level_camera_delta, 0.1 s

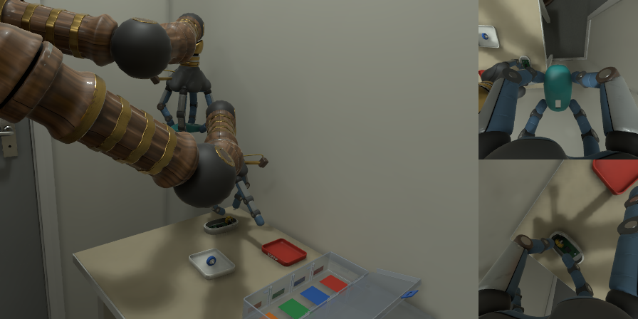R 5 498 1067, 14 98 11, -78 18 -60, 30, tips 0 -25 179, 146 0 158, 0 25 179, -146 0 157. L -137 288 1168, 0 100 0, -99 0 12, 73, tips 0 47 179, 47 -1 178, 1 -46 178, -46 0 178. Camera 1366, 2 31 95, 100 -7 0

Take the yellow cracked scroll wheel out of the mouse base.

R501518502500500500501t500500500i500500500m500500500r500500500 L500500500500500500485t500489496i482505494m495516495r516496495
